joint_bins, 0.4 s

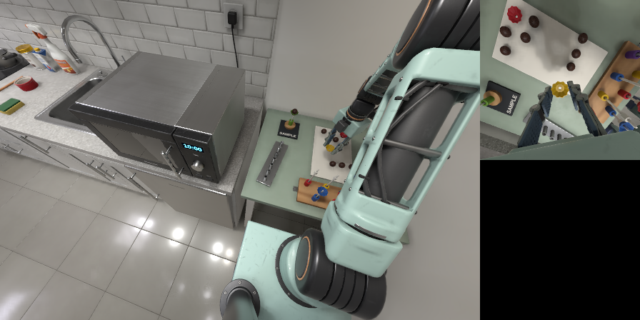R joints 2 38 -12 100 11 42 28, 530 -101 125, 1 -1 -100, -74 -67 -1, 38. Torso joints 450. Camera -13 155 722, 51 15 -85, 29 -96 0

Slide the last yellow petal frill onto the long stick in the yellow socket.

129 79 117 181 123 123 129 66 128
